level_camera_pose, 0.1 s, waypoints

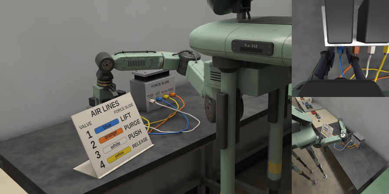R -215 524 1479, -12 98 15, 77 0 64, 36. Base. Camera 593, -2 29 96, 100 7 0
R446631620488598515577500564036 B500500500

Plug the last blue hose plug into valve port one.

R448627619488598514577500564036
